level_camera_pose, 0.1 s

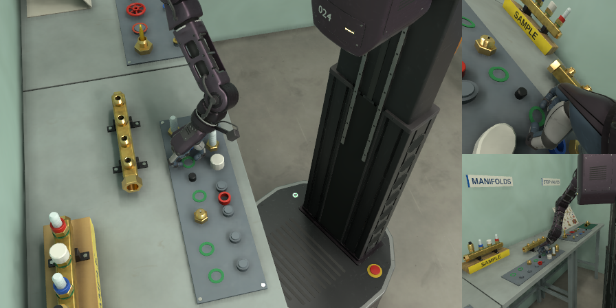R -100 1117 802, 0 100 0, -90 0 -44, 17, tips 14 19 91, 14 59 91, 5 37 56, -8 34 50, -18 33 45. Base. Camera 1123, 0 80 60, 100 0 0
R475779451500600500410500456017t500500500i500500500m500500500r500500500l500500500 B500500500

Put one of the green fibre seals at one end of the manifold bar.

R472774453500600500410500456002t501510496i502490497m500500501r500501500l500501500
